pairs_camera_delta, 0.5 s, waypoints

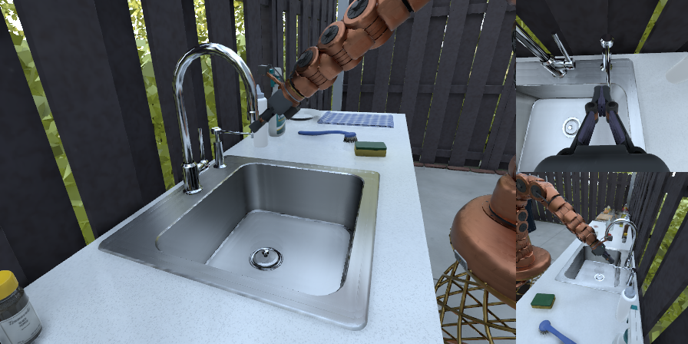R -7 -128 792, -66 52 54, 38 -39 84, 0. Camera 1261, -5 -91 -41

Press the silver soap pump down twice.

position x=-64 y=-39 z=+30 rotation rx=+0.6 ry=-0.3 rz=+1.3 grip=+1
